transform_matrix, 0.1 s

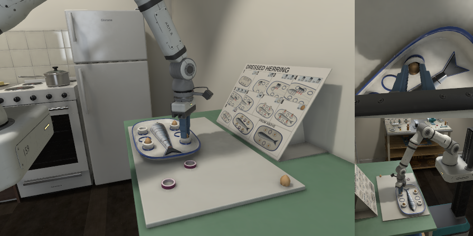R 577 174 52, 1 1 -100, -64 -77 -1, 21. Camera 350 -506 327, 27 92 -29, 95 -29 -4
matrix: 0.765 -0.644 0.007 0.577 -0.644 -0.765 0.006 0.174 0.001 -0.009 -1.000 0.052; gripper: 0.021

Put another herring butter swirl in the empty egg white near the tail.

gripper: 0.030
